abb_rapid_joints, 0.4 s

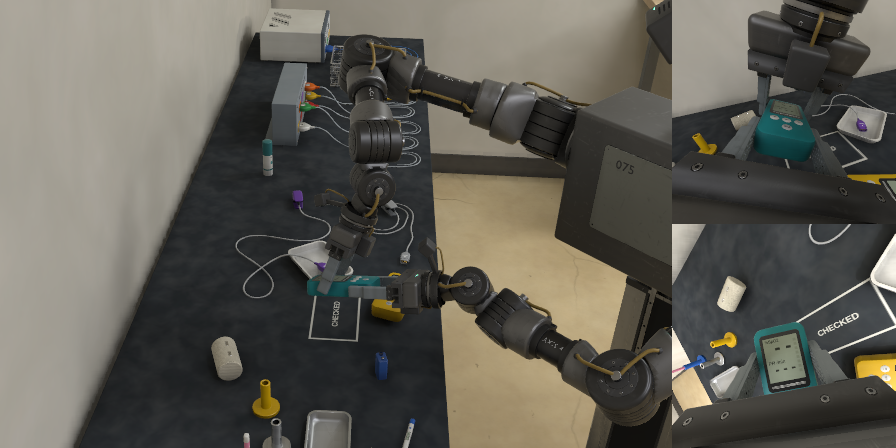R joints 115 63 -121 126 -68 -19 35, 491 -410 129, 41 -6 -91, -83 -43 -35, 65. L joints 52 -16 -91 81 13 -38 -150, 462 -357 134, 52 -83 -19, -83 -44 -34, 65. Torso joints 742. Camera 1349 555 1075, -56 -63 -53, -75 66 2
T_ROB_R: MoveAbsJ [115.1,63.1,-120.9,126.2,-67.6,-18.6,34.7], vmax, fine, tool0;
T_ROB_R: g_MoveTo 64.6;
T_ROB_L: MoveAbsJ [52.3,-16.0,-91.0,80.9,13.3,-38.3,-149.9], vmax, fine, tool0;
T_ROB_L: g_MoveTo 64.8;
Set_torso [742.5];

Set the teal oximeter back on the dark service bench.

T_ROB_R: MoveAbsJ [115.0,63.1,-120.8,126.2,-67.6,-18.6,34.7], vmax, fine, tool0;
T_ROB_R: g_MoveTo 54.7;
T_ROB_L: MoveAbsJ [52.3,-15.9,-91.1,81.1,13.4,-38.4,-150.0], vmax, fine, tool0;
T_ROB_L: g_MoveTo 94.8;
